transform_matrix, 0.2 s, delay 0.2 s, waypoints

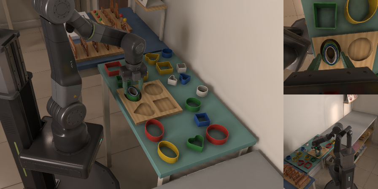R 286 206 46, 0 0 -100, 83 55 0, 60. Base. Camera 480 -819 877, -11 76 -64, 98 18 4
matrix: -0.552 0.834 0.001 0.286 0.834 0.552 0.003 0.206 0.002 0.003 -1.000 0.046; gripper: 0.060
base: 0.000 0.000 0.000

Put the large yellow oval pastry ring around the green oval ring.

matrix: -0.564 0.826 0.001 0.326 0.826 0.564 0.004 0.146 0.003 0.003 -1.000 0.078; gripper: 0.072
base: 0.000 -0.001 0.000
